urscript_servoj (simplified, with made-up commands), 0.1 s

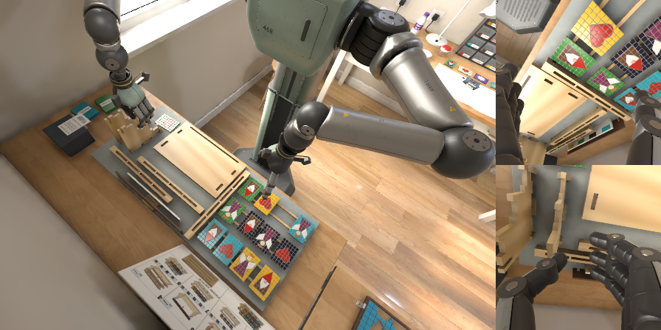R joints 103 52 -113 105 -73 4 39, 515 -290 1059, 2 4 -100, -24 97 3, 25, tips 0 -22 145, 23 21 147, 0 21 147, -23 21 147. L joints 90 54 -101 134 -72 -12 21, 394 178 1042, 10 -16 -98, 83 55 -1, 126, tips 0 76 145, 23 -74 147, 0 -74 147, -23 -74 147. Torso joints 883. Base. Camera 776 296 1742, -45 -23 -86, -60 79 11
right: servoj([1.7983, 0.9039, -1.9779, 1.8387, -1.2695, 0.0772, 0.6788])
right: rq_move(204)
right: set_thumb([0.000, -0.022, 0.145])
right: set_index([0.023, 0.021, 0.147])
right: set_middle([0.000, 0.021, 0.147])
right: set_ring([-0.023, 0.021, 0.147])
left: servoj([1.5735, 0.9415, -1.7697, 2.3372, -1.2492, -0.2008, 0.3721])
left: rq_move(0)
left: set_thumb([0.000, 0.076, 0.145])
left: set_index([0.023, -0.074, 0.147])
left: set_middle([0.000, -0.074, 0.147])
left: set_ring([-0.023, -0.074, 0.147])
set_torso([0.883])
set_base([0.000, 0.000, 0.0000])

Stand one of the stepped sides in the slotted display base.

right: servoj([1.7785, 0.9110, -1.9689, 1.7332, -1.2718, 0.1142, 0.7212])
right: rq_move(203)
right: set_thumb([0.000, -0.023, 0.145])
right: set_middle([0.000, 0.022, 0.146])
right: set_ring([-0.023, 0.022, 0.146])
left: servoj([1.5742, 0.9403, -1.7695, 2.3373, -1.2501, -0.1993, 0.3734])
left: set_thumb([0.000, 0.075, 0.145])
set_base([0.000, 0.000, 0.0001])
